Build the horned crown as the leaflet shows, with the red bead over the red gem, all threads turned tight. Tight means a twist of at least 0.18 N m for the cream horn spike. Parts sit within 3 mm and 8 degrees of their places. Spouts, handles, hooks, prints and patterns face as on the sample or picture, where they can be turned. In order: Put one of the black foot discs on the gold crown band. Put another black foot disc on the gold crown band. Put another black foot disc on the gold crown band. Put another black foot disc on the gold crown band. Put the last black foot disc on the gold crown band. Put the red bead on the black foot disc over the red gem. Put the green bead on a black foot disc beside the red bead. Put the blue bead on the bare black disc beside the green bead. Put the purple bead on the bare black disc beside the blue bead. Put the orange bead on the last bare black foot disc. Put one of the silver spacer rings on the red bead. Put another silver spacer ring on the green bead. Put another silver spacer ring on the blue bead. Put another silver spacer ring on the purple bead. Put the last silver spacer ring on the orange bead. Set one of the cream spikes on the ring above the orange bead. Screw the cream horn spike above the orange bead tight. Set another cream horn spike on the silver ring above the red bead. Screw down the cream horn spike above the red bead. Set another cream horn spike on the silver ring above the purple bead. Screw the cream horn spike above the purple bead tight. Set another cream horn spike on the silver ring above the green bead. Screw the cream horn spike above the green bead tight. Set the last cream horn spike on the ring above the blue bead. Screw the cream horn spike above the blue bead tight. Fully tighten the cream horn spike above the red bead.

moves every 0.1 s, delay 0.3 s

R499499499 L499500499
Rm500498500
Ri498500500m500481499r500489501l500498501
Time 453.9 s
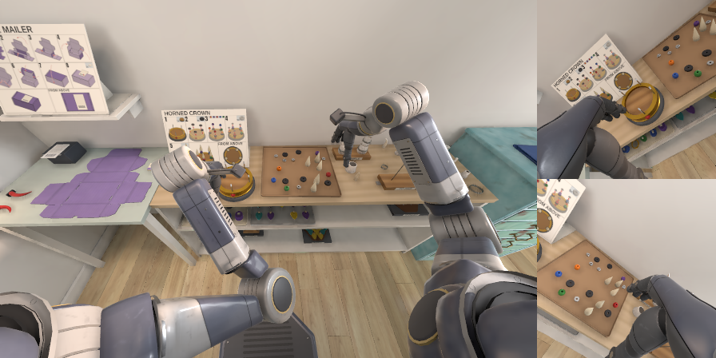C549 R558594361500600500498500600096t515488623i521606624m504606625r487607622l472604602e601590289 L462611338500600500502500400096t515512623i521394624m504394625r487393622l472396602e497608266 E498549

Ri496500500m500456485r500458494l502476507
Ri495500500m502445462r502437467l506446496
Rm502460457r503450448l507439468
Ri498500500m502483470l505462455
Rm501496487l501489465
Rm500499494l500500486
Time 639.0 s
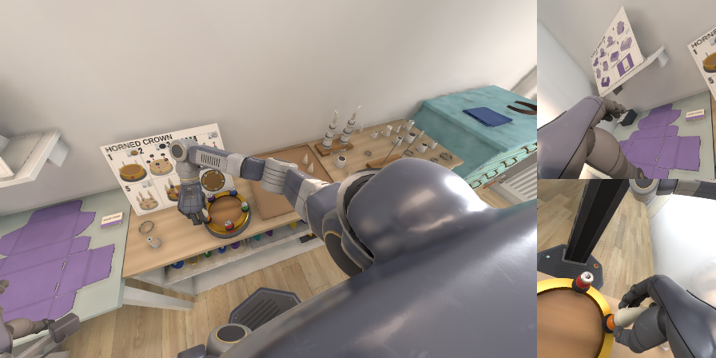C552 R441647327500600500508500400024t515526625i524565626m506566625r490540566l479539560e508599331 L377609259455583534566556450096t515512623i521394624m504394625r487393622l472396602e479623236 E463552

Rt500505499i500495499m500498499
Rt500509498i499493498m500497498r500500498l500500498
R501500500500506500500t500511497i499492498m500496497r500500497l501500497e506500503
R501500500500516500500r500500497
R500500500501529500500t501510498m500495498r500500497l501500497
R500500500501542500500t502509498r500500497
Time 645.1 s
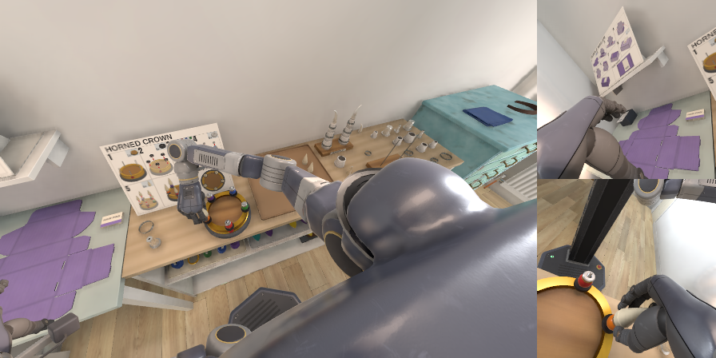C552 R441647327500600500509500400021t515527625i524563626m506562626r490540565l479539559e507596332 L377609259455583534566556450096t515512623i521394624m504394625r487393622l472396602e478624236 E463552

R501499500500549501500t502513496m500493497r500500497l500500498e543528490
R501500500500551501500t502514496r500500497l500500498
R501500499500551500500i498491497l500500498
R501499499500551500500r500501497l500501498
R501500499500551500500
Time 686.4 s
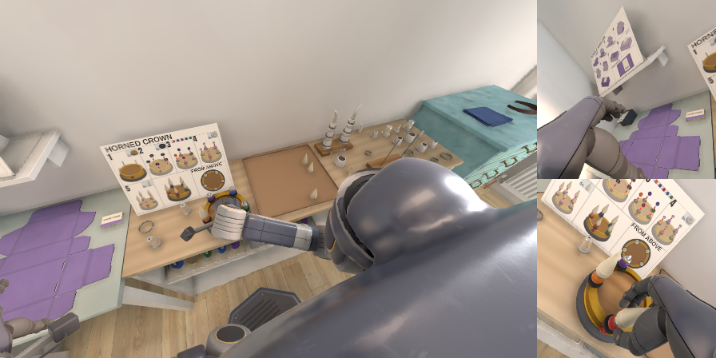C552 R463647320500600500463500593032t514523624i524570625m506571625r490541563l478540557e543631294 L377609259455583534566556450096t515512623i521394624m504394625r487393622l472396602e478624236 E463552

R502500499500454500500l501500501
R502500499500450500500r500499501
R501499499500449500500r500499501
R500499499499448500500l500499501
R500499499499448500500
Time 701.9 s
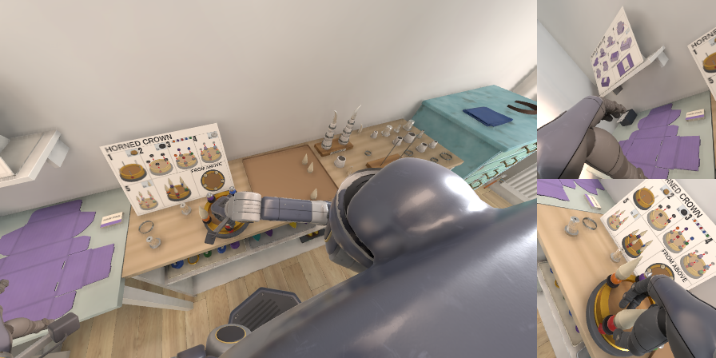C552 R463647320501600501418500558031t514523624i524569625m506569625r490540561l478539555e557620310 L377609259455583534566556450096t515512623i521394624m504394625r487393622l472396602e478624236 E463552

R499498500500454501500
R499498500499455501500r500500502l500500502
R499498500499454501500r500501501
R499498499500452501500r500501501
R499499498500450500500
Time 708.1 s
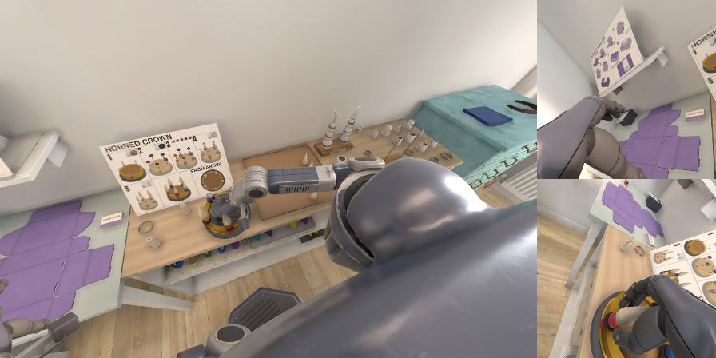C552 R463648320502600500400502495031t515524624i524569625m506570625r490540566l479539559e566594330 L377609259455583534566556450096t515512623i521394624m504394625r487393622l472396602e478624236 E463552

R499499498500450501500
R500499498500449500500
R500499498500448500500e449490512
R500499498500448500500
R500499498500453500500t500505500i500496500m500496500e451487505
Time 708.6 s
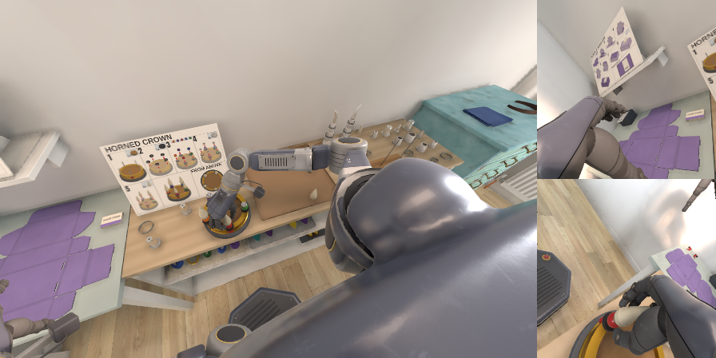C552 R463648321500600500439500421031t515524624i524569625m506570625r490540566l479539559e552588339 L377609259455583534565556450096t515512623i521394624m504394625r487393622l472396602e478623236 E463552

R500499498500463500500
R500500499501475500500t500505500i500496500m500496500
R501500499501488500500t499500500i500495500m500496500
Ri499500500m500496500
Rm500496500
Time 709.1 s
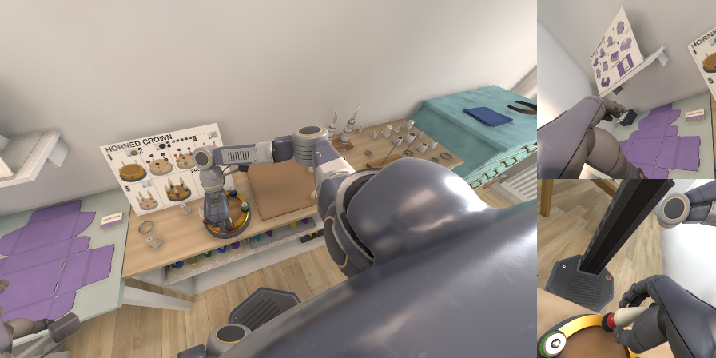C552 R463647320500600500523500403025t515526625i524566625m506567625r490540566l479539559e527582343 L377609259455583534566556450096t515512623i521394624m504394625r487393622l472396602e479623236 E463552

Rt501505499i499498500m501500500
R500500500500505500500t501512497i500494499m500497498r500500498l500500498
R500500500500515500500r500500497
R501500499500527500500t501512497i499493498m500495498l501500497e525507500
R501500499500540500500t502513497i499492498m500494498r500500497e539508499
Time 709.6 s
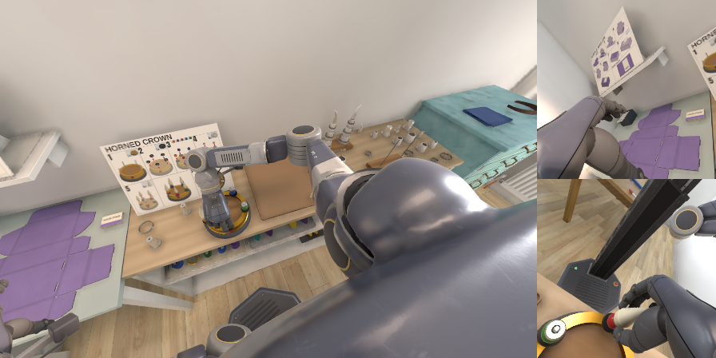C552 R463647320500600500533500406023t515526625i523565625m506564626r490540566l479539559e524582343 L377609259455583534566556450096t515512623i521394624m504394625r487393622l472396602e478623236 E463552

R501500499500549500500t503514497m500493498r500500497l501501497
R501499499500552500500t504516495i498492497m500493497e552510491
R501499499500547501500t504518495i498491497m500492497r499500497l500500498
R500499499500533501500t505520494i498490497m499491497l500500498
R500499498500522500500m499491496r500501497l500500498e518500495
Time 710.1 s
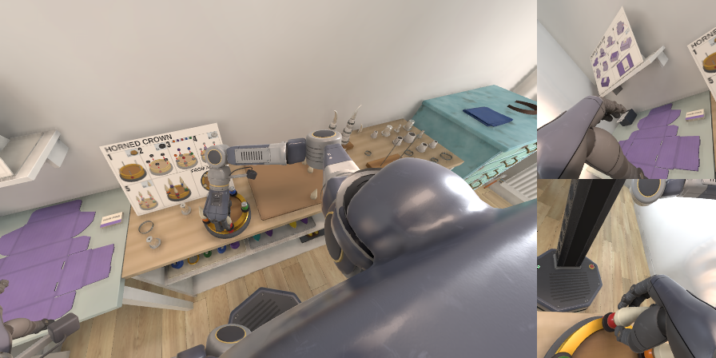C552 R463648320500600500475501403020t514528624i524564625m506564625r491540561l480539556e541586342 L377609259455583534566556450096t515512623i521394624m504394625r487393622l472396602e478624236 E463552

R500499498500517500500l500501498
R500499498500516500500t505518495i498491497m500493497r500501498
R500499498500517500500t505520494i498490497m500492497r499501499l500501499
R500499498500519500500r499501499l500501499e512498497
R501500498500527500500r500501499e516508490
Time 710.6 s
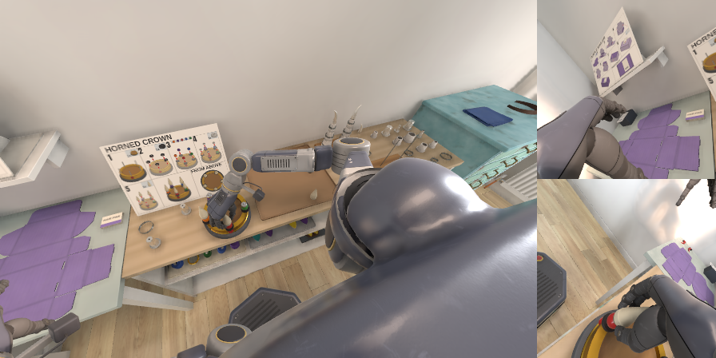C552 R463648321500600500424500435020t514529624i524564625m506563625r490541558l479540552e557588337 L377609259455583534566556450096t515512623i521394624m504394625r487393622l472396602e478623236 E463552

R501500498500536500500r500502499e518519482
R500500498501542500500
R500500498501544500500e506535474
R500500498500542500500
R499499499500535500500t507520494
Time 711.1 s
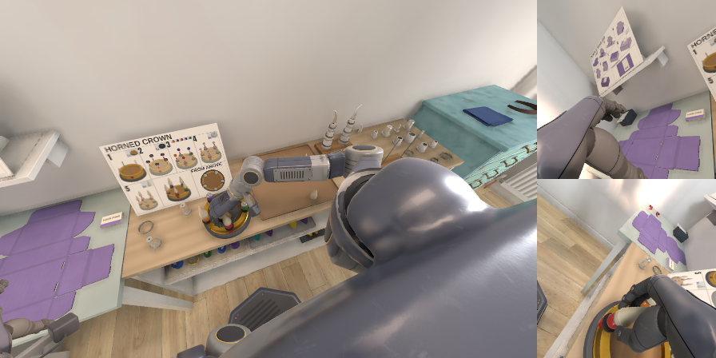C552 R463648320500600500403500476020t514529624i524564625m506563625r490542556l478541551e565591332 L377609259455583534566556450096t515512623i521394624m504394625r487393622l472396602e478624236 E463552

R499499500501529500500
R500499500501525500500t509520494
R500499500500524499500
R500500500500524499500
R500500499501524499500t510520494
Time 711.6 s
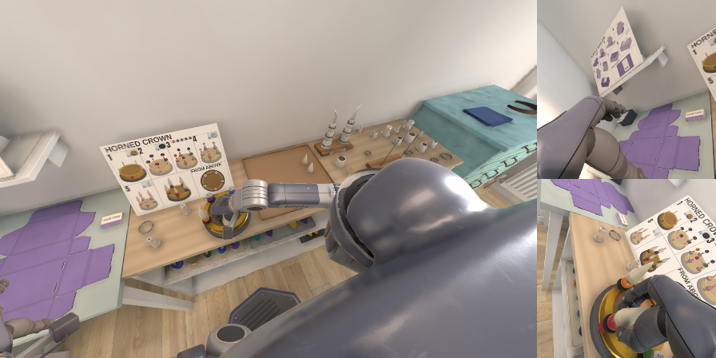C552 R463648320499600500410500544019t512529624i524562625m506563625r490543556l478541551e564610319 L377609259455583534566556450096t515512623i521394624m504394625r487393622l472396602e478623236 E463552

R500499500501525499500
R500500500501525499500
R500500500501524500500t511520493m500491496e475514487
R501499500500522500500
R501499500500514499500
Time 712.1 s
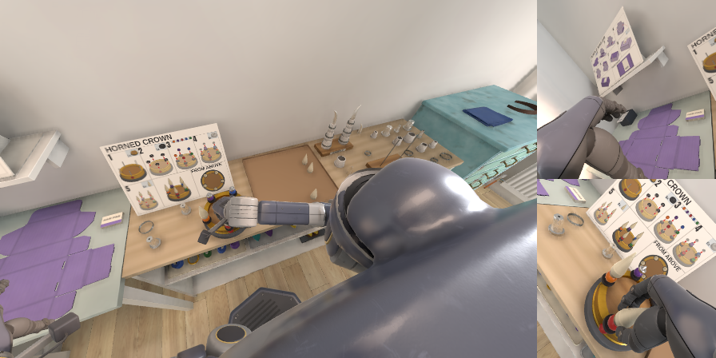C552 R463648320500600500438500578019t512529624i524562625m506563625r490543556l478541551e553621310 L377609259455583534566556450096t515512623i521394624m504394625r487393622l472396602e478623236 E463552

R501500500t512520494m499490496
hold
hold
Rt509514496i498494498m500493497
Rt502504499i499498499m500498499
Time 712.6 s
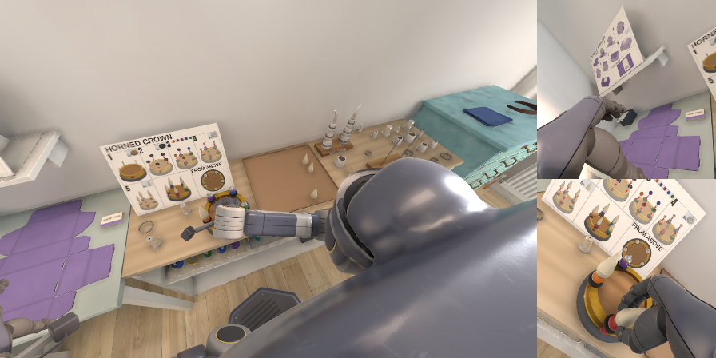C552 R463648320500600500463500593019t512529624i524561625m506564625r490543556l478541551e545626305 L377609259455583534566556450096t515512623i521394624m504394625r487393622l472396602e478624236 E463552

Rt500499500i500501500m500501500
Rt500498500i500502500m500502500
Rt500497500i500503500m500504500
Rt501496500i500505500m500505500
Rt502493500i500510500m500507500r500500503l501498503
Rt502495500i500508500r500499504l500498505
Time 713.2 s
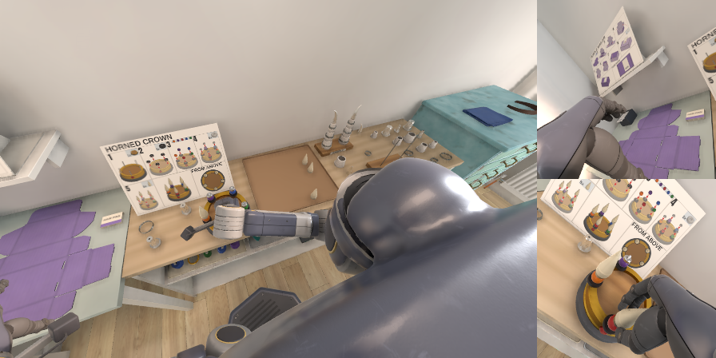C552 R463648321500600500464500593023t512526624i524564625m506565625r490543556l478541551e545626305 L377609259455583534566556450096t515512623i521394624m504394625r487393622l472396602e478624236 E463552

Rr500497507l500499504
Rt501500500r500499504l500500502
Rl500500502
Rr500500502
R501499499500498500500
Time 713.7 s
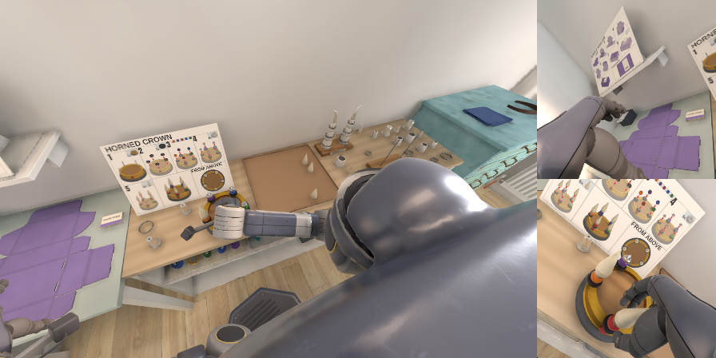C552 R463648321500600500464500593039t514520624i524573625m506573625r490542560l478539555e545626305 L377609259455583534566556450096t515512623i521394624m504394625r487393622l472396602e478624236 E463552

R501499499500490500500r500500502l501500502
R500499500500480500500m501501500r500500502
R500499500500468500500e532479521
R501499499500460500500r500499501l500500501
R501500499500457501500
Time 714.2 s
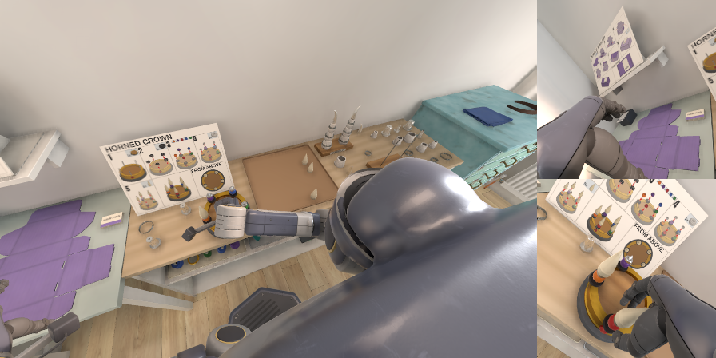C552 R463648321500600500458500591038t515520624i524574625m506573625r490541564l478539557e547625306 L377609259455583534566556450096t515512623i521394624m504394625r487393622l472396602e478624236 E463552

R501499499500458501500
R500498500500466501500
R500497500500476500500e508471523
R500492499500488500500
R500483498
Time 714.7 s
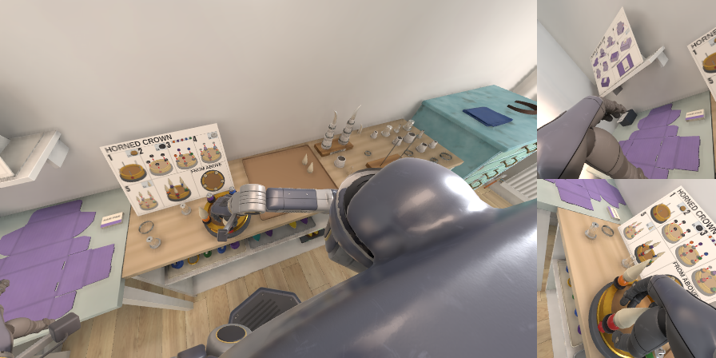C552 R463648320500600500409500541039t515520624i524574625m507574625r490540566l478539559e564610319 L377609259455583534565556450096t515512623i521394624m504394625r487393622l472396602e478623236 E463552

R500469498
R502459500500500500500
R508457503e502478513
R516464507500501500500e513479506
R530484513500503500500e531489488
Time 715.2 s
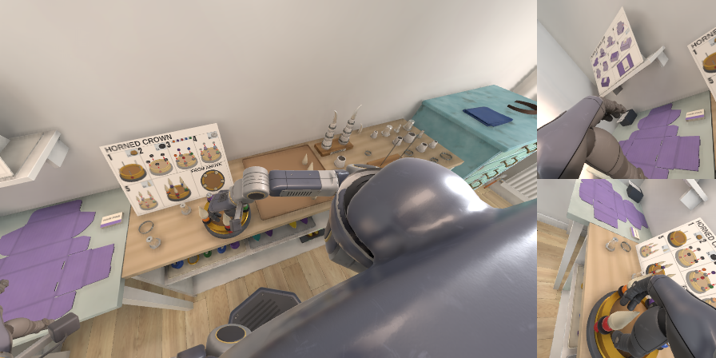C552 R463640321500600500402500520039t515520624i524574625m507574625r490540566l478539559e565600327 L377609259455583534566556450096t515512623i521394624m504394625r487393622l472396602e478624236 E463552

R542503518500504500500e546497470
R546512521500504500500e548498460
R546513521500504500500e543496457
R545513521500504500500e537494457
R545513521500504499500
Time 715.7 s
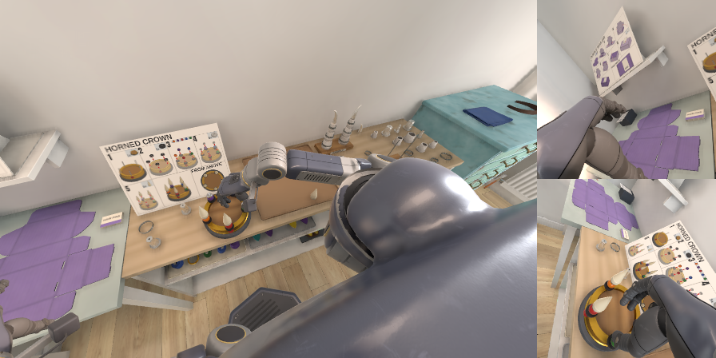C552 R476627326500600501403500524039t515520624i524574625m507574625r490540566l478539559e578592323 L377609259455583534566556450096t515512623i521394624m504394625r487393622l472396602e478624236 E463552

R545513521500504499500
R545512521500504500500
R543512520500504500500e516490470
R541512518500503500500e518464486
R542512518500503499500e519437500
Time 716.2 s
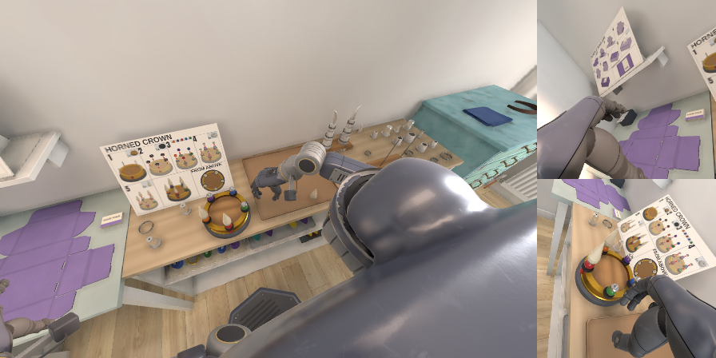C552 R501635338500600500405500531039t515520624i524574625m507574625r490540566l478539559e596590299 L377609259455583534566556450096t515512623i521394624m504394625r487393622l472396602e478624236 E463552

R544512521500504499500e512435506
R545512522500504500500e506450503
R545512521500504500500e502468502
R544513520501504500500e500483500
R542516519501504500500e499494500
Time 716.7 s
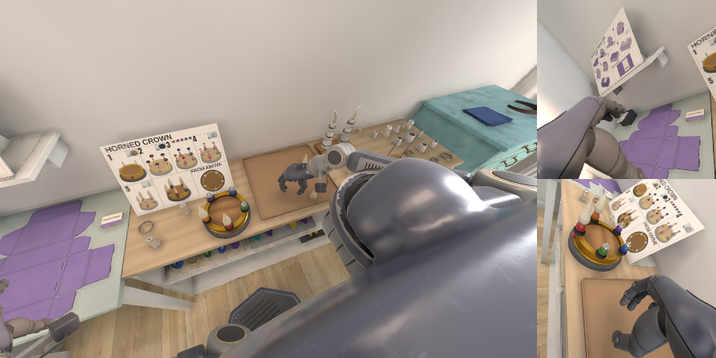C552 R525642349500600500407500538039t515520624i524574625m507574625r490540566l478539559e605568292 L377609259455583534565556450096t515512623i521394624m504394625r487393622l472396602e478623236 E463552

R533524514500503500500e500510500
R521530509500502500500e499523501
R509527504
R502518500
R500509498
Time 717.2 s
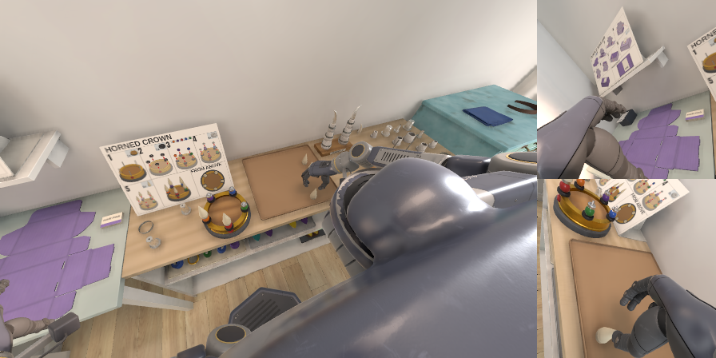C552 R548651359500600500410500544039t515520624i524574625m507574625r490540566l478539559e605561292 L377609259455583534566556450096t515512623i521394624m504394625r487393622l472396602e478624236 E463552

hold
hold
hold
hold
hold
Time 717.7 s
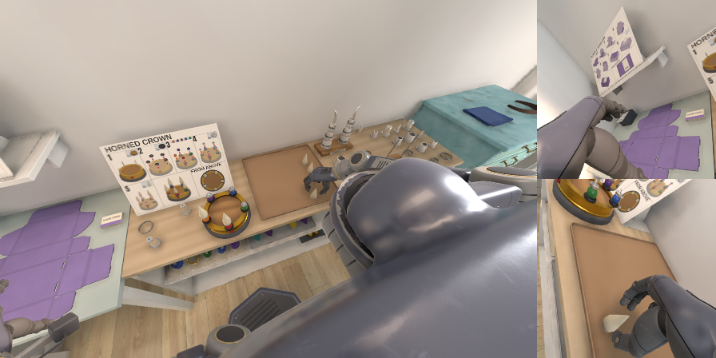C552 R551660360500600500411500545039t515520624i524574625m507574625r490540566l478539559e604568293 L377609259455583534566556450096t515512623i521394624m504394625r487393622l472396602e478624236 E463552

R499498499
R499498498
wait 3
R500505499
R500511498
R500517498
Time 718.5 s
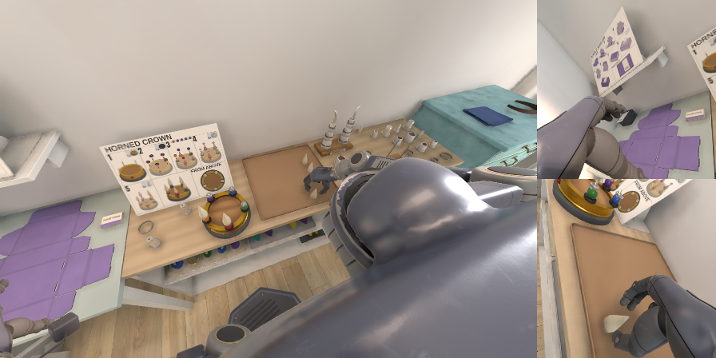C552 R551660360500600500411500545039t515520624i524574625m507574625r490540566l478539559e604568293 L377609259455583534566556450096t515512623i521394624m504394625r487393622l472396602e478624236 E463552

R501519499t500504500i500496500m500496500
R500515499e497510503
R499510499t500504500i500496500m500495500
R500504499t500504500i500496500m500495500
Ri500496500m500495500
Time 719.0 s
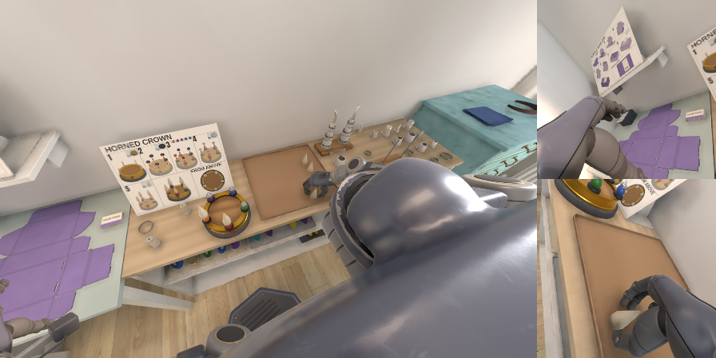C552 R551668360500600500411500545035t515522624i524572625m507572625r490540566l478539559e603574293 L377609259455583534566556450096t515512623i521394624m504394625r487393622l472396602e478624236 E463552

Rt500503500i500496500m500495500
Rt500504500i500496500m500495500
Ri500496500m500495500
Rt500501500i499500500m499500500
Rt501507498i499498499m499498498r500500499l501500499
